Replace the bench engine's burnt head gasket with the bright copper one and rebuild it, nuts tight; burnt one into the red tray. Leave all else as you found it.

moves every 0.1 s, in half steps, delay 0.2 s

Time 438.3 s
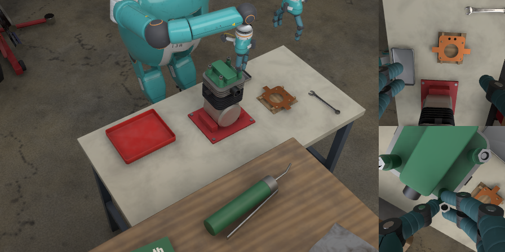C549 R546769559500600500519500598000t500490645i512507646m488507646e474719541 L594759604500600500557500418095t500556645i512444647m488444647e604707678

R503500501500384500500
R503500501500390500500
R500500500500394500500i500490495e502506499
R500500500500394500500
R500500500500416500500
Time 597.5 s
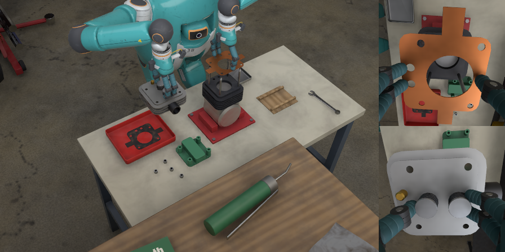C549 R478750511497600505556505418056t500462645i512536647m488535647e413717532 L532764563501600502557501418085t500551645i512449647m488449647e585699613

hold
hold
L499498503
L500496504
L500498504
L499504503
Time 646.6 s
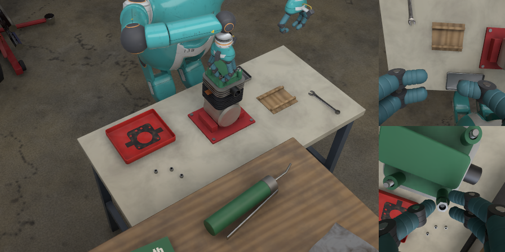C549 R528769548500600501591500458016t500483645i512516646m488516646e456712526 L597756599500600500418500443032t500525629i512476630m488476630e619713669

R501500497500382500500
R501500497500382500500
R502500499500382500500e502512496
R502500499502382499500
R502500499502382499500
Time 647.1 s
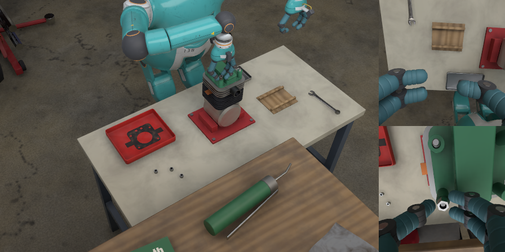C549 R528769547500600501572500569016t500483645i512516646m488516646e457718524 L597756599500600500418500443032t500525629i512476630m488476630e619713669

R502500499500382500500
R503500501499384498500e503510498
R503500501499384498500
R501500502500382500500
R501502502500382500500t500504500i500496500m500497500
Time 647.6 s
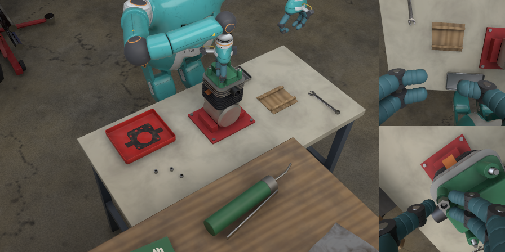C549 R529769547500600501484499599016t500483645i512516646m488516646e458722523 L597756599500600500418500443032t500525629i512476630m488476630e619713669

R503500501500382500500t500505500i500495500m500496500e505516497
R500500500500390500500t500505500
R500500500500430500500t500505500i500495500m500496500
R501500502500476500500t500505500i500495500m500496500
R500500500500508500500t500501500i500495500m500496500
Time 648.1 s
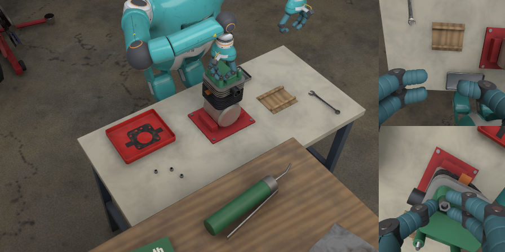C549 R529769547500600501406500534008t500487645i512512647m488513646e460726523 L597756599500600500418500443032t500525629i512476630m488476630e619713669

R500500500500528500500t500499500i500499500m500495500
R498500501500564500500m500495500e494488501
R499500498500596500500t500505498i500497499m500498499
R499500498500612500500t500510496i500494498m500496498
R499500498500616500500t500512495i500493497m500495497e493478504
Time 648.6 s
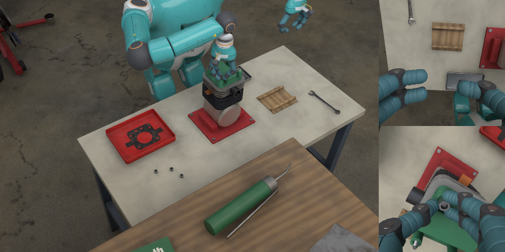C549 R529769547500600501411500545004t500488646i512509647m488510647e460726523 L597756599500600500418500443032t500525629i512476630m488476630e619713669

R498500501500616500500i500492497m500494497
R498500501500616500500t500512495m500493497
R499500503501616502500i500491497m500493497
R499498503501616502500t500513494i500491496m500492497e496480505
R499498503500616500500
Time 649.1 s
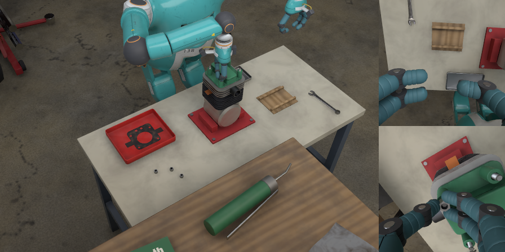C549 R528769547500600501495499600001t500490645i512508647m488509646e458721523 L597756599500600500418500443032t500525629i512476630m488476630e619713669

R502500503500616500500
R502500503500614500500
R502498503500616500500e500476507
R504498502500616500500
R504498502500616500500
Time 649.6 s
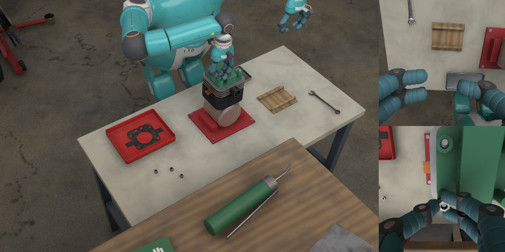C549 R528769547500600501590500543000t500490646i512507646m488508646e457716525 L597756599500600500418500443032t500525629i512476630m488476630e619713669

R504498502500616500500
R505498501498616501500e500480507
R505498501498616501500
R505498501500616500500e502474511
R504498500499616498500
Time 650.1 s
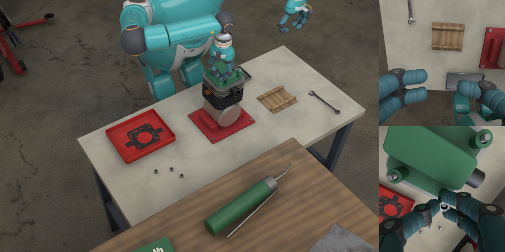C549 R528769548499600501587501450000t500490646i512507646m488508646e456712526 L597756599500600500418500443032t500525629i512476630m488476630e619713669

R504498500497616499500
R504500500500616500500
R505500497500616500500e501480509
R503498498500616500500
R503498498498608501500
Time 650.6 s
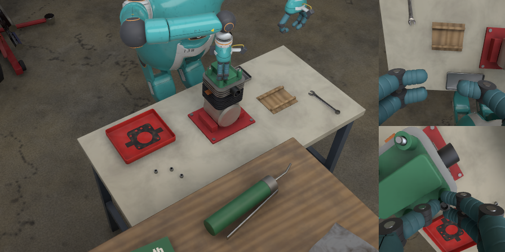C549 R528769548500600501498501400000t500490645i512507646m488509646e456707528 L597756599500600500418500443032t500525629i512476630m488476630e619713669

R502498499500568500500
R502498499500526500500
hold
hold
hold
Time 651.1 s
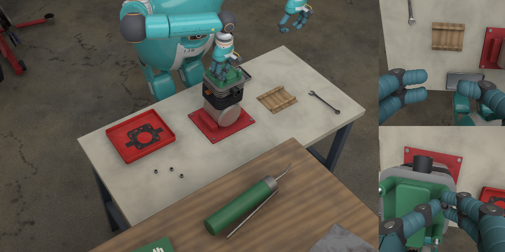C549 R529769548500600501432501427000t500491645i512507646m488509646e457704530 L597756599500600500418500443032t500525629i512476630m488476630e619713669

hold
Rt500507497i500496498m500496498
R500500500500498500500t500501500i500499500m500499500
R500500500500496500500t500498500i500501500m500501500
R499500498500486500500t500497500i500502500m500503500
R500500500500450500500t500496500i500504500m500504500e498506497
R498500501500410500500t500494500i500507500m500506500
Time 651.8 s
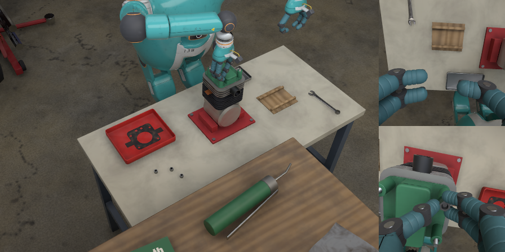C549 R529769548500600501434500425003t500489646i512509647m488510647e457704530 L597756599500600500418500443032t500525629i512476630m488476630e619713669

R498500501500392500500i500507500m500506500e498516492
R497500499502388499500m500506500
R499500498502388499500t500499500i500502500m500502500
R497500499500388500500m500499500e499514494
R498500501500386500500
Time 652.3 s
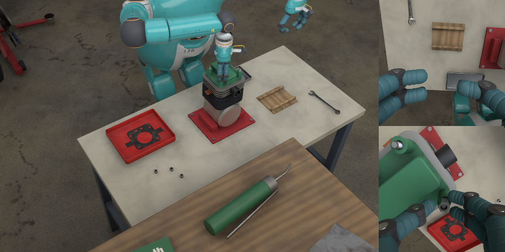C549 R528769548500600501513501401017t500483646i512516647m488518647e456707528 L597756599500600500418500443032t500525629i512476630m488476630e619713669

R499500498500386500500
R499502498500388500500
R499500498500388500500e501514495
R499500498502388499500
R501500497502388499500
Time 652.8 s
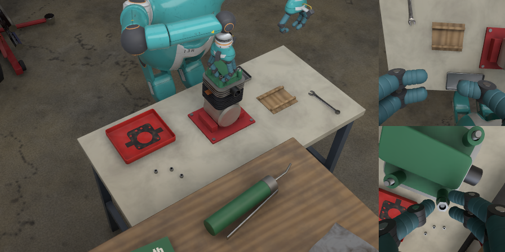C549 R528769548500600501592501461016t500483646i512516647m488516647e457713526 L597756599500600500418500443032t500525629i512476630m488476630e619713669

R499502498500388500500e501516495
R501500497499388498500
R501500497500388500500
R502498499500388500500e505512497
R503500501500386500500
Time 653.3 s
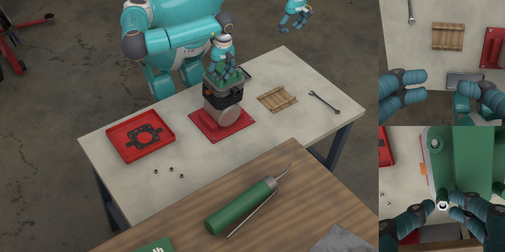C549 R528769547500600501581499559016t500483646i512516647m488516647e457717524 L597756599500600500418500443032t500525629i512476630m488476630e619713669

R502500499500386500500t500505500i500496500m500496500
R502502499500388500500t500506500i500495500m500495500
R502500499500396500500t500506500i500495500m500495500e503510498
R501500502500434500500t500506500i500495500m500495500
Rt500506500i500500499m500495500
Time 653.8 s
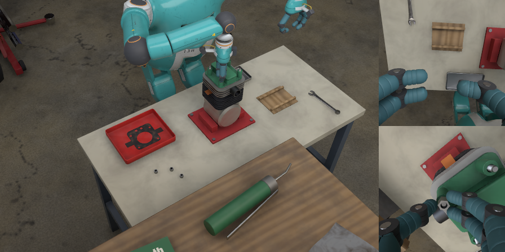C549 R529769547500600501490499600009t500487646i512513647m488513647e458722523 L597756599500600500418500443032t500525629i512476630m488476630e619713669

R500502500500508500500t500501500m500495500
R500500500500528500500t500501499m500494500
R498500501500558500500t500507497i500494499m500496498
R498500501500586500500t500513494i500490497m500494496
R498500501500602500500
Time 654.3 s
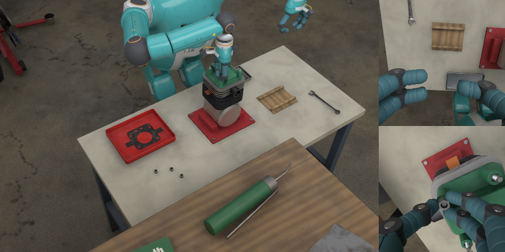C549 R529769547500600501486499599005t500489647i512513646m488508648e459722523 L597756599500600500418500443032t500525629i512476630m488476630e619713669

R498500501500604500500t500512495i500493498e490482503
R499498503500604500500t500513495i500493498m500494498
R500498504500604500500t500513494i500492497m500493497
R502500503500604500500t500514494i500491497m500492497e499480505
R502498503500604500500t500515493
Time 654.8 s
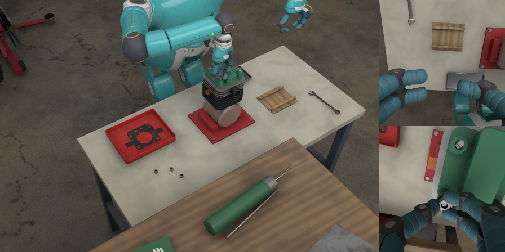C549 R528769547500600501571500571001t500490646i512510646m488507646e457718524 L597756599500600500418500443032t500525629i512476630m488476630e619713669

R503498505500604500500
R503498505500598500500
R504498502499562498500
hold
hold
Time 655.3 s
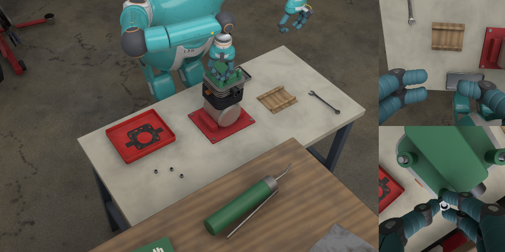C549 R527769547499600501599501488000t500490646i512509646m488507646e456714525 L597756599500600500418500443032t500525629i512476630m488476630e619713669

hold
R505498501500520500500
R505498501500540500500
R505498501500546500500e500488504
R505498501499548498500
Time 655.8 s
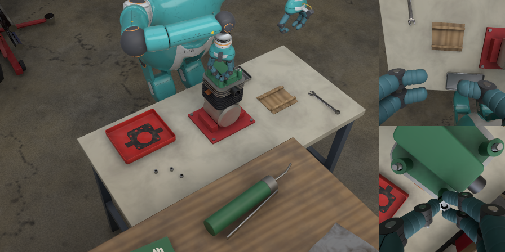C549 R528769547499600501597501474000t500490646i512509646m488507646e456714525 L597756599500600500418500443032t500525629i512476630m488476630e619713669

R505498501499548498500
R505498501499548498500
R504498500500548500500
R504498500500548500500
R504498500500548500500e500488504
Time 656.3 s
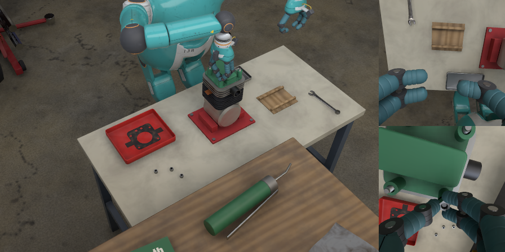C549 R528769548500600501576501435000t500490646i512508646m488507646e456712526 L597756599500600500418500443032t500525629i512476630m488476630e619713669

R504498500499548498500
R506498499499548498500
R506498499499548498500
R506498499500548500500
R504498500500548500500e501486506
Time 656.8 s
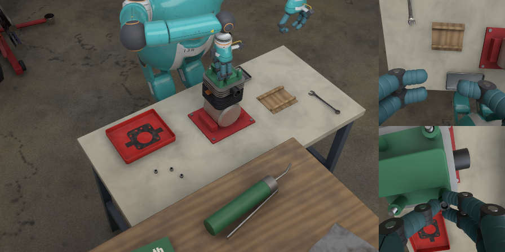C549 R528769548500600501540501408000t500491646i512509646m488507646e456709527 L597756599500600500418500443032t500525629i512476630m488476630e619713669

R503498498499550498500
R505498497499550498500
R505498497500548500500
R503500498500548500500
R503498498500548500500
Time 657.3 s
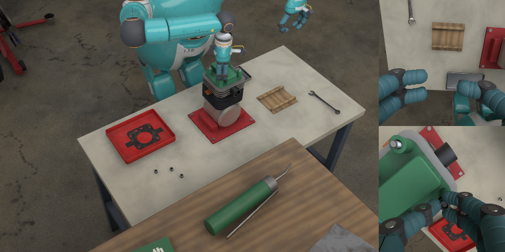C549 R528769548500600501496501400000t500491646i512509646m488507646e456707528 L597756599500600500418500443032t500525629i512476630m488476630e619713669

R503498498498548501500
R503498498498548501500e501486506
R502498496499548498500
R502500496499548498500m500491495
R502500496500546500500
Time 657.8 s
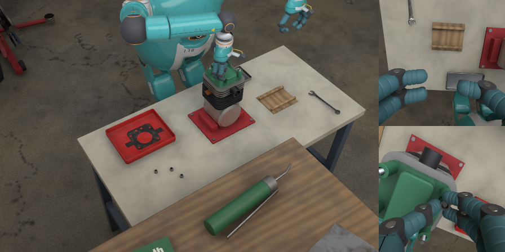C549 R529769548499600501453501412000t500491646i512509646m488508646e457705529 L597756599500600500418500443032t500525629i512476630m488476630e619713669

R501498497500528500500
R501498497500510500500
hold
hold
Rt500507497i500496498m500495498
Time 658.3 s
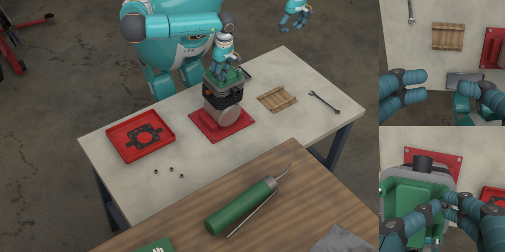C549 R529769548500600501431501427000t500491646i512509646m488508646e456704530 L597756599500600500418500443032t500525629i512476630m488476630e619713669

R501498497500498500500t500501500i500499500m500499500
R501498497500494500500t500498500i500501500m500502500
R501500497500486500500t500497500i500503500m500503500
R500500500500450500500t500497499i500504499m500504499
R500500500500410500500t500493499i500507500m500507500e500510496
R500500500499392498500t500494499m500508500
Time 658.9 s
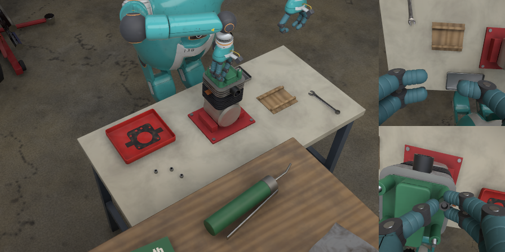C549 R529769548500600501438501421005t500488646i512511646m488510646e456704529 L597756599500600500418500443032t500525629i512476630m488476630e619713669

R497500499499390498500t500496500i500503501m500507501
R497498499500388500500t500499500m500502500
R497500499501388502500m500499500e500516493
R499500498500388500500m500498500
R499500498500388500500t500504500i500495500m500497500
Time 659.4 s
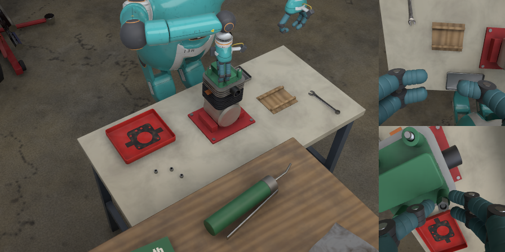C549 R528769548500600501542501409017t500482646i512516647m488518646e456709527 L597756599500600500418500443032t500525629i512476630m488476630e619713669

R497502499502390499500t500505500i500494500m500496501e500520493
R499500498502396499500t500505500i500494500m500496500
R499500498500434500500t500505500i500494500m500495500
Rt500499500i500494500m500494500
R501500502500508500500t500499500i500494500
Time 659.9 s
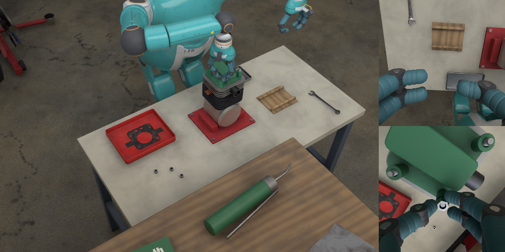C549 R528769547500600501596500473009t500486646i512511647m488513647e456713525 L597756599500600500418500443032t500525629i512476630m488476630e619713669

R500500500500520500500i500495499m500495500
R500500500500516500500t500502499i500498499
Rt500507497i500496498m500496498
Rt500512495i500492496m500493496
Rt500511496
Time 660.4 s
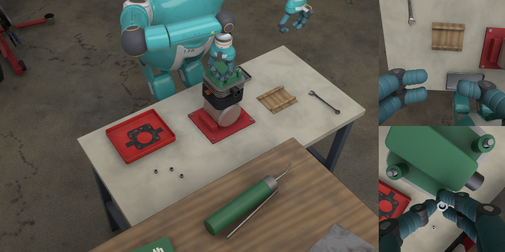C549 R528769547500600501595500468004t500486646i512505647m488508647e456714525 L597756599500600500418500443032t500525629i512476630m488476630e619713669

R500500500500504500500
R500500500500520500500
R500498500500538500500e499486505
R503498501500548500500
R503500501500550500500
R501500502500548500500
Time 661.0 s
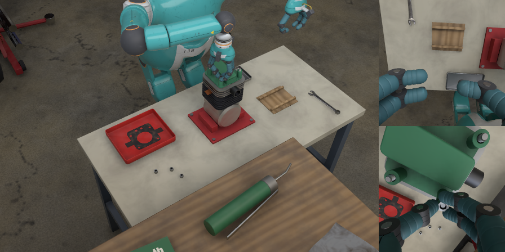C549 R528769548500600501589500454001t500488645i512504646m488508646e456712526 L597756599500600500418500443032t500525629i512476630m488476630e619713669

R501498502500548500500t500510496m500491497
R503500501500548500500t500509496i500495498m500492497
R503500501500550500500
R502500499500550500500i500495498
R502500499500548500500t500509496m500491496e501486506
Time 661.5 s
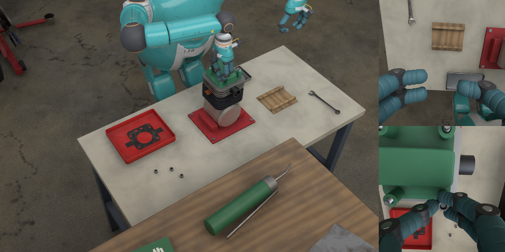C549 R528769548500600501560501420000t500488645i512502645m488509647e456711526 L597756599500600500418500443032t500525629i512476630m488476630e619713669

R502500499500548500500t500511495i500497498m500489495
R503500501500548500500t500512495i500497498m500490496
R503500501500548500500i500498499
R503500498500548500500
R505500497500548500500
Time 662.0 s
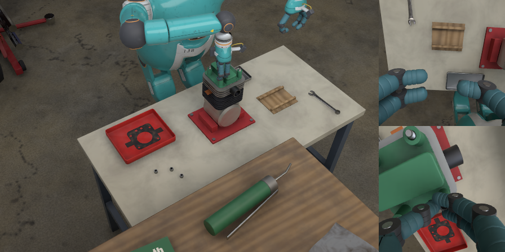C549 R528769548500600501519501402000t500490645i512496642m488507646e456708528 L597756599500600500418500443032t500525629i512476630m488476630e619713669

R505500497500548500500
R505500497498550501500
R506500494498550501500e504486507
R506500494500548500500t500510495e500484507
R503500494499548498500i500500501
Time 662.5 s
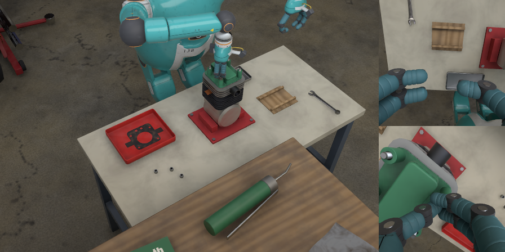C549 R528769549499600501470501405000t500492644i512494642m488501644e457706529 L597756600500600500418500443032t500525629i512476630m488476630e619713669

R502500492497550499500
R502502492498546501500i500499500
R500502493500528500500m500497499
R499502494500510500500
R499502494
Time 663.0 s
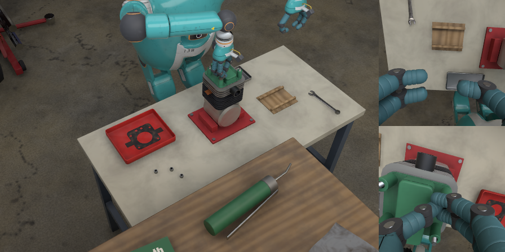C549 R529769549500600501435501424000t500492644i512495642m488499643e457703530 L597756600500600500418500443032t500525629i512476630m488476630e619713669

hold
hold
R499496494
R499490494
R497488495
R498486497t500508496i500500501m500499500
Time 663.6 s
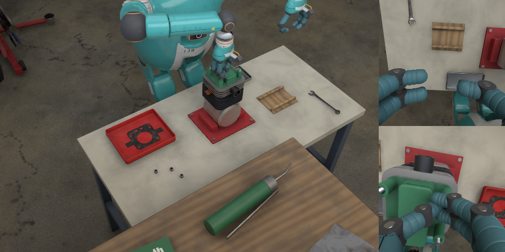C549 R529769548500600501432501427000t500492644i512495642m488498643e457703530 L597756600500600500418500443032t500525629i512476630m488476630e619713669

R500482500t500502498i500506502m500505501
R501480502t500492501i500516504m500515503
R498480501t500485501i500522503m500516502
R498482501t500484502i500520503m500517502
R500488500i500516501m500512501
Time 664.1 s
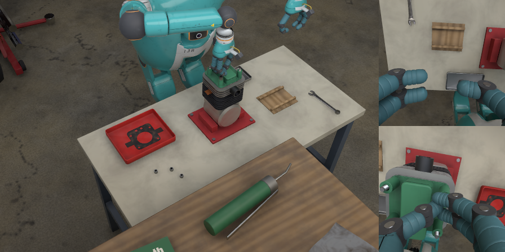C549 R529764548500600501432501427000t500492643i512498643m488503644e456702531 L597756599500600500418500443032t500525629i512476630m488476630e619713669

Ri500509501m500508501
hold
hold
R487500485500486500500t500501500i500500501m500499500
R472500468500468500500m500499500
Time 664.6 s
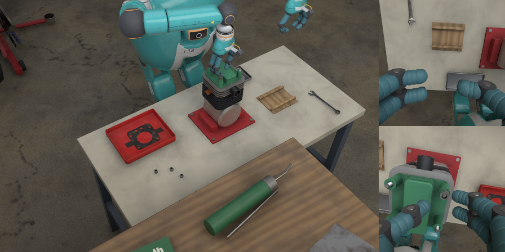C549 R529762548500600501432501427027t500477645i512521646m488521646e456701531 L597756599500600500418500443032t500525629i512476630m488476630e619713669

R451502443500444500500i500499500
R436504424500424500500
R426512416500412500500e423548482
R425522414500404500500m500501500e425554485
R429544416500398500500
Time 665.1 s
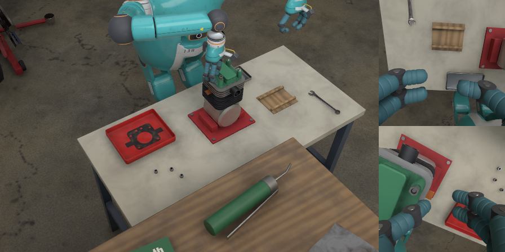C549 R520762537500600501464501407026t500478645i512521647m488520646e445706528 L597756599500600500418500443032t500525629i512476630m488476630e619713669

R433566423498396501500
R440584431498394501500
R445602437500392500500
R449612439500392500500
R450614441500392500500
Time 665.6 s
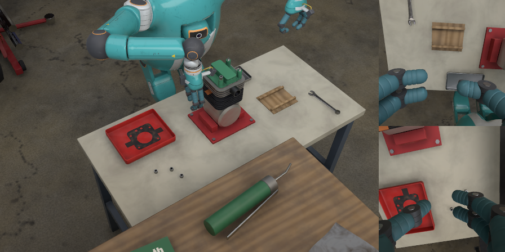C549 R500779514500600500561500421026t500478645i512521647m488521646e425722526 L597756599500600500418500443032t500525629i512476630m488476630e619713669

R451614443500392500500
R452616445500392500500
R458614450498396501500e490538499
R466604462497406499500e502532496
R477584472499424498500
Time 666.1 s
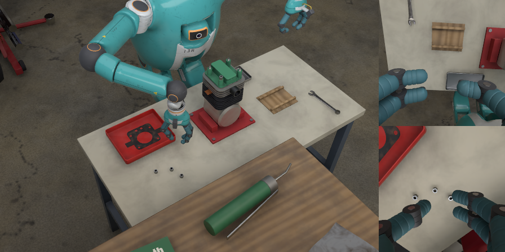C549 R488807499500600501600500498026t500478645i512521647m488521646e420732526 L597756599500600500418500443032t500525629i512476630m488476630e619713669

R486562483500448500500
R493538492500470500500
R498512497498486501500
hold
R500498500500500500500
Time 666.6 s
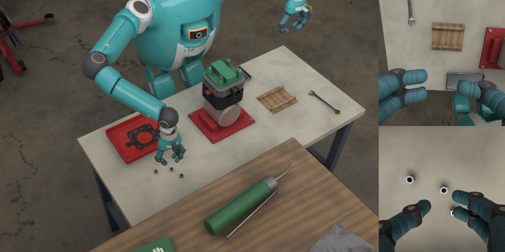C549 R482827492500600500584500555026t500478645i512521647m488521646e421740525 L597756599500600500418500443032t500525629i512476630m488476630e619712669

hold
hold
R501514502500498500500
R503528505500494500500
R503540505500492500500
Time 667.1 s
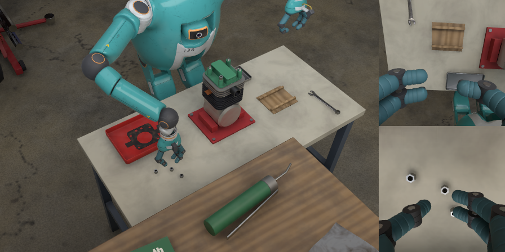C549 R482827492500600500583500556026t500478645i512521647m488521646e421740525 L597756599500600500418500443032t500525629i512476630m488476630e619712669

R504542502499494498500
R501538502
R501530502500498500500t500504500i500496500m500496500
R501522502t500505500i500495500m500495500
R500516500t500505500i500495500
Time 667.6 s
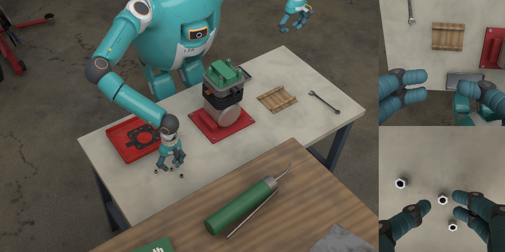C549 R482836493500600499580500560026t500478645i512521647m488521646e422745524 L597756599500600500418500443032t500525629i512476630m488476630e619712669

Rt500505500i500495500m500495500
R500504500t500505500i500495500m500495500
Rt500505500i500495500m500495500
Rt500505500i500495500m500495500
Rt500505500i500495500m500495500
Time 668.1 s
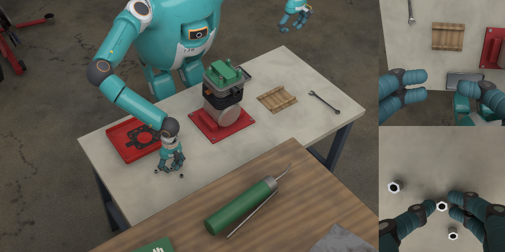C549 R482840493500600500579500561013t500485645i512514647m488515647e423747524 L597756599500600500418500443032t500525629i512476630m488476630e619712669

Rt500505500i500495500m500495500
R500500500t500500499i500495500m500498500
R501490502t500501500i500497500
R501474502500496500500t500505498i500497498m500497498
R503448505500484500500t500509497i500496498m500495498
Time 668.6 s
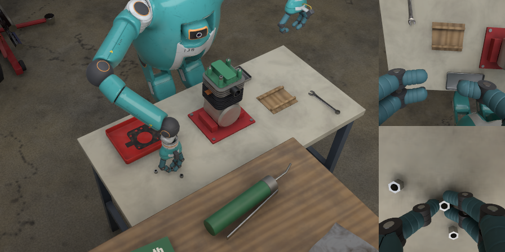C549 R482839493500600500579500561004t500489646i512509647m488510647e423747524 L597756599500600500418500443032t500525629i512476630m488476630e619712669

R506426510500468500500t500508497
R513402518500454500500e487448505
R518384524500444500500i500495498m500495498
R525378536503438501500t500507497m500494498
R532378548503434501500i500494497
